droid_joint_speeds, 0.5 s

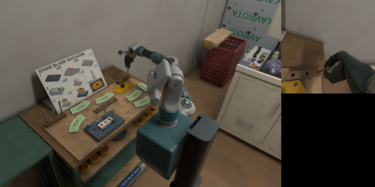R joints 102 50 -111 45 86 -55 30, 703 -519 118, -1 0 -100, 86 -52 -1, 9, tips 16 34 124, 24 58 125, 6 58 125, -10 40 66, -21 39 59. Torso joints 634. Base. Camera -206 537 936, 47 -64 -61, -78 -62 5

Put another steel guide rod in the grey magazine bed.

[0.00, 0.00, 0.00, -0.01, 0.00, 0.00, 0.00, 1.00, -0.001, 0.004, 0.000, -0.001, -0.009, 0.000, 0.000, -0.010, 0.000, 0.000, 0.000, 0.000, 0.000, 0.000, 0.000, 0.000, 0.000, 0.000, 0.000]
